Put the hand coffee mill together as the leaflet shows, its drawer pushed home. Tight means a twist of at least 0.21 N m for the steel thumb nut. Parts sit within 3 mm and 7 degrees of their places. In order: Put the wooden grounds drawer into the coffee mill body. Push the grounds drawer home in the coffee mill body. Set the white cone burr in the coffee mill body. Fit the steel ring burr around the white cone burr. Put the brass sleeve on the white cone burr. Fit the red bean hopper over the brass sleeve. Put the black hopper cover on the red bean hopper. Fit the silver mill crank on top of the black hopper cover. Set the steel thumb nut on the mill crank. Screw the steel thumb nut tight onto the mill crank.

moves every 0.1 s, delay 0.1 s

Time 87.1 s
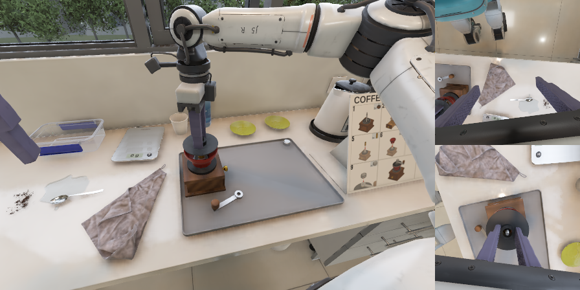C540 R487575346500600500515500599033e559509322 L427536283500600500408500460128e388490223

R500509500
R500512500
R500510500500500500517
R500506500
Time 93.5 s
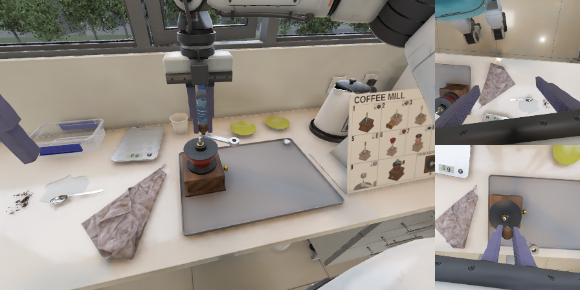C540 R490562344500600499600500504023e561498316 L427536283500600500408500460128e388490223

R490499532501535500500
R490502532501535500500
R491505531501535500500
R492506529501532500500
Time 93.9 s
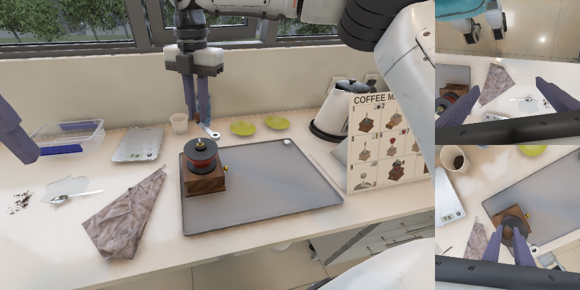C540 R486563358500600499588500452023e550499317 L427536283500600500408500460128e388490223

R493507522501525500500
R495507515501517500500
R498504508501508500500
hold
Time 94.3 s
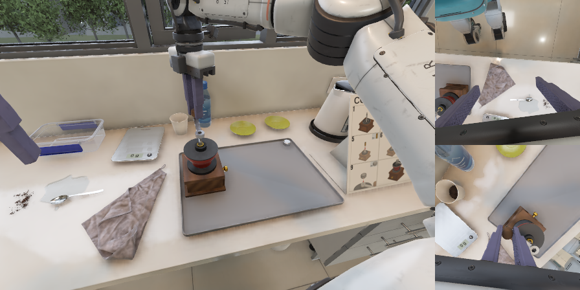C540 R483566366500600500567500425023e541503318 L427536283500600500408500460128e388490223

R500500500
hold
hold
R500501499
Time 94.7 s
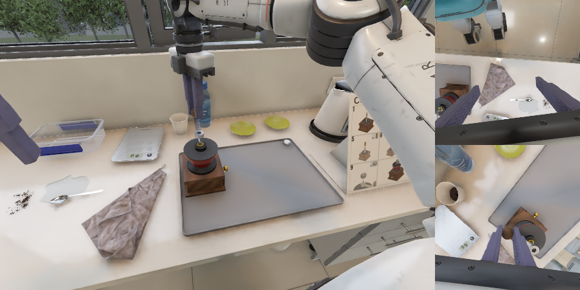C540 R483566367500600500566500425023e540504318 L427536283500600500408500460128e388490223

R501503499500501500500
R501506500
R500508500
R500510500
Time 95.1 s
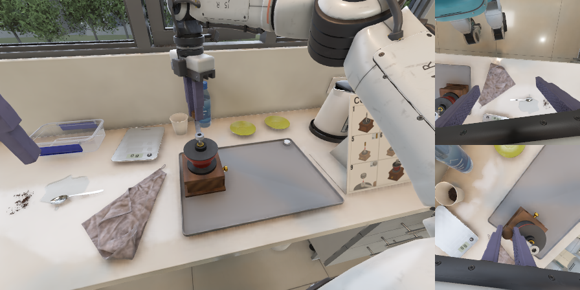C540 R483568367500600500566500425023e541504318 L427536283500600500408500460128e388490223

R500511500
R500511500
R500510500
hold
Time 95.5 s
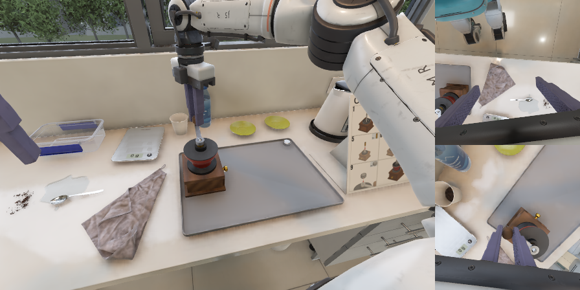C540 R483572367500600500566500425023e542505319 L427536283500600500408500460128e388490223

hold
hold
R499501500500500500513
hold
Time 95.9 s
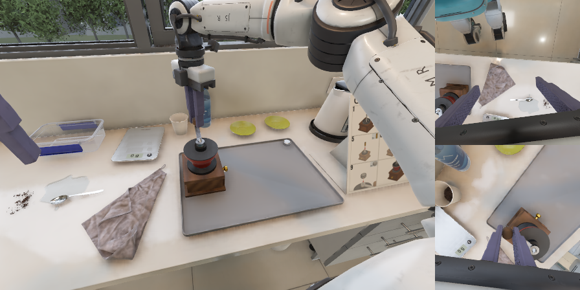C540 R483573367500600500566500425023e542506319 L427536283500600500408500460128e388490223

hold
hold
hold
R501499500
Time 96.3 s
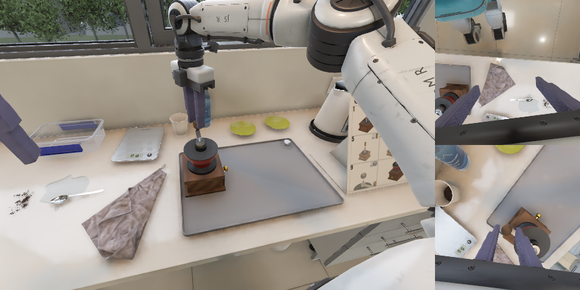C540 R483573367500600500566500425036e542506319 L427536283500600500408500460128e388490223

hold
hold
hold
R500489500
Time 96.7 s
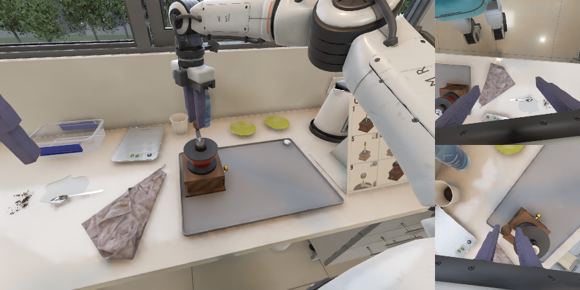C540 R483573366500600500566500425036e542506319 L427536283500600500408500460128e388490223

R502478501500499500500
R510472503500494500500
R521474505500489500500
R530484508500486500500
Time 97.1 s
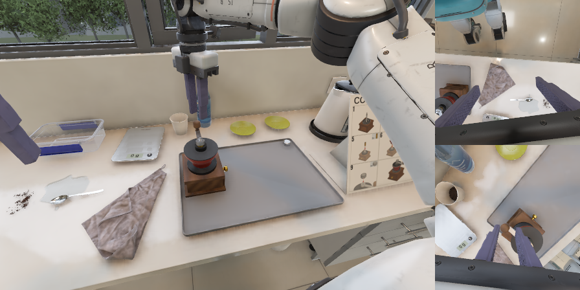C540 R486564367500600500570500429036e542504318 L427536283500600500408500460128e388491223

R534495509500483500512
R535502510500482500500
R534506510500482500500e526500501
R534510509499482499500
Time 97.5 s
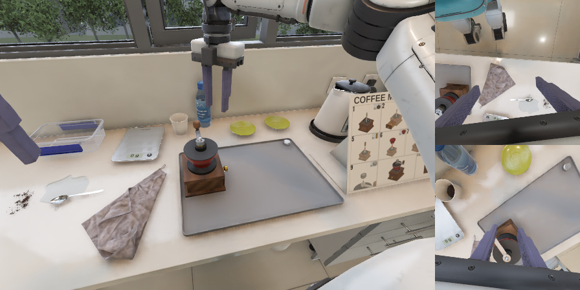C540 R501562371499600500586501449048e554502319 L427536283500600500408500460128e388490223

R534511509499483499500
R534513510500483500500
R534514510500483500500
R534515509500483500500
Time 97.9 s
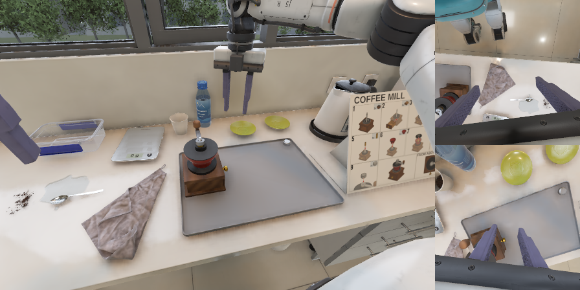C540 R516567375500600500596500473048e565504319 L427536283500600500408500460128e388490223

R534515509500483500500
R534516509500483500500
R533517509500483500500
R533517509500483499500
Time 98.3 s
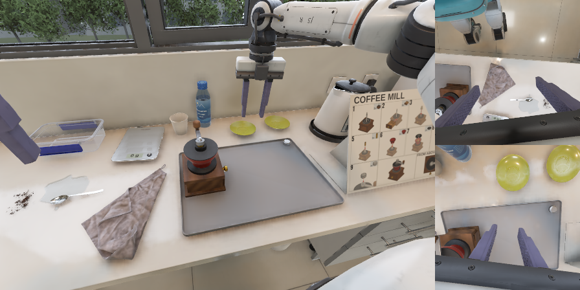C540 R531574379500600499600500499048e575509319 L427536283500600500408500460128e388490223

R533518509500483499500
R533519509501484500500
R533519509500484500500
R532519509500483500500
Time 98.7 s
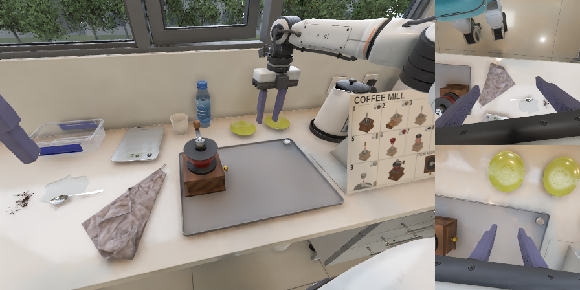C540 R545582383500600500597500524048e583514319 L427536283500600500408500460128e388490223

R532519510500483500500
R533520509500484500500e510509498
R532520508500484500500
R531520509501484500500
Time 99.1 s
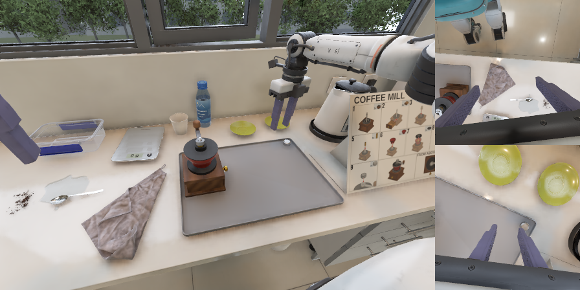C540 R560591387500600499588501548048e588519318 L427536283500600500408500460128e388490223

R529520508501485500500
R522517506500488500500
R515512504500492499500
R507506503
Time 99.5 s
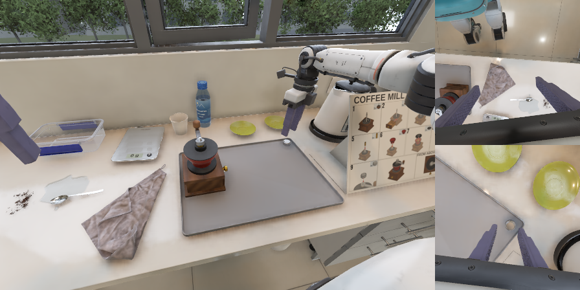C540 R571599390500600499576501565048e591524318 L427536283500600500408500460128e388490223

R502502501
hold
hold
R501507500
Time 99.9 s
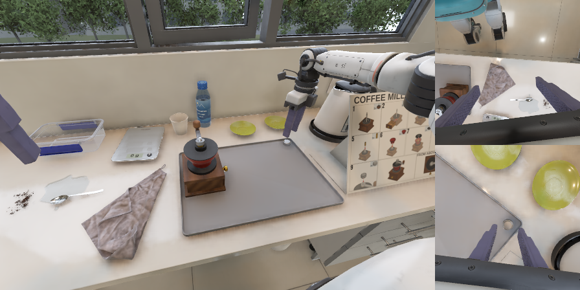C540 R572600390500600500575500566048e591525318 L427536283500600500408500460128e388490223

R501515500
R500522500
R500523500
R500519500
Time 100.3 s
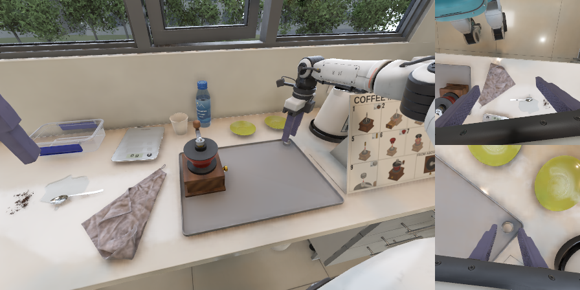C540 R572607390501600500575500566048e591527319 L427536283500600500408500460128e388490223

R500514500
R499507500
hold
R500500500
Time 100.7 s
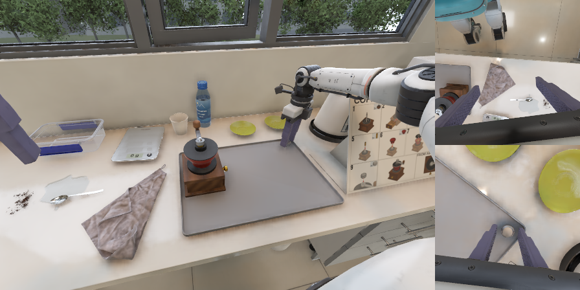C540 R572612390500600500575500566048e591530319 L427536283500600500408500460128e388490223

R500500500500500500460
R500500500500500500460
R500500500500500500460
R500500500500500500460
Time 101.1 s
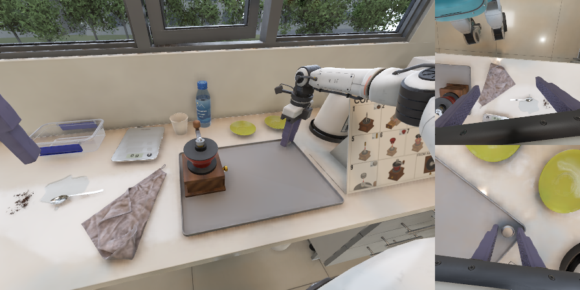C540 R572612390500600500575500566032e591530319 L427536283500600500408500460128e388490223

R500500500500500500490
R500500500500500500490
R500500500500500500490
hold
